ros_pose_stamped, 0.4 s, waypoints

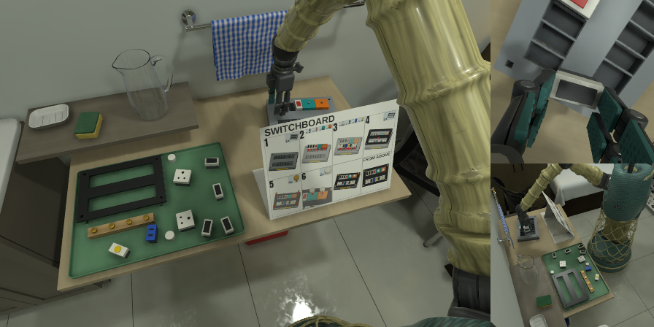R 678 -621 104, -1 2 -100, -78 63 1, 46. Base. Camera 367 64 800, 31 -47 -82, -83 -55 0
pose: {position: {x: 0.6776, y: -0.6207, z: 0.1035}, orientation: {x: -0.430, y: 0.903, z: 0.008, w: 0.001}}
gripper: {position: 0.0458}
base: {forward: 0.0000, left: 0.0000, turn_left: 0.000}

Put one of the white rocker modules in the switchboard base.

pose: {position: {x: 0.6693, y: -0.6765, z: 0.1008}, orientation: {x: -0.327, y: 0.945, z: 0.004, w: 0.000}}
gripper: {position: 0.0340}
